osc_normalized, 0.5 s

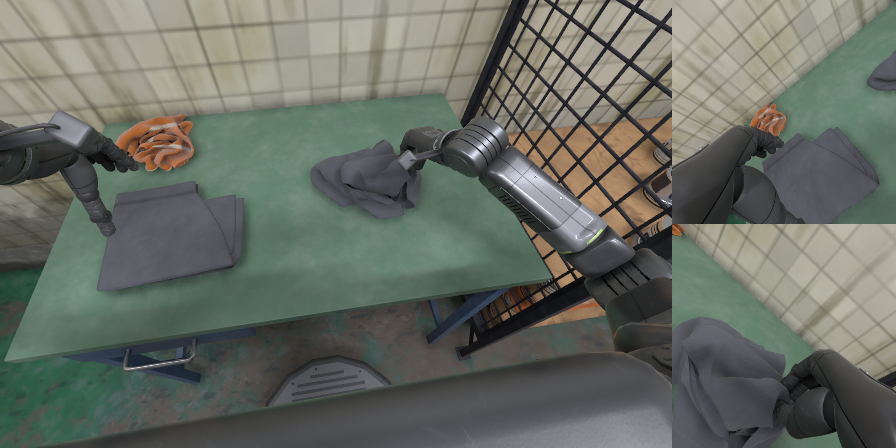R 517 -248 935, 18 2 -98, 98 12 18, 0, tips 19 44 122, 20 61 124, 4 51 127, -12 50 122, -27 88 110. L 380 261 1094, 0 0 -100, -100 0 0, 96, tips 15 12 123, 21 -106 124, 4 -106 125, -13 -107 122, -28 -104 102. Base. Head -9 56. Camera 66 -10 1424, 54 -8 -84, -15 -99 0

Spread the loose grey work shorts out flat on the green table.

[0.067, 0.114, 0.402, 0.018, -0.091, -0.001, 1.00, 0.000, 0.000, 0.000, 0.000, 0.000, 0.000, 0.000, 0.000, 0.000, 0.000, 0.000, 0.000, 0.000, 0.000, 0.000, 0.000, 0.000, 0.000, 0.000, 0.000, 0.000, -1.00, 0.000, 0.000, 0.000, 0.000, 0.000, 0.000, 0.000, 0.000, 0.000, 0.000, 0.000, 0.000, 0.000, 0.000, 0.000, 0.000, 0.000, 0.000, 0.000, 0.000]
